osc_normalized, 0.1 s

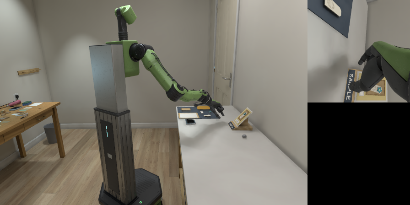R 435 -562 63, -4 -66 -75, 100 -2 -3, 35, tips 15 12 124, 15 82 126, 6 44 74, -10 40 66. Base. Camera -897 -1046 561, 74 62 -27, 63 -77 -4

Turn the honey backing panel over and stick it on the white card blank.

[0.114, 0.060, -0.008, -0.029, -0.003, 0.082, 0.26, 0.000, 0.000, 0.000, 0.000, 0.000, 0.000, 0.000, 0.000, 0.000, 0.000, 0.000, 0.000, 0.000, 0.000, 0.000]
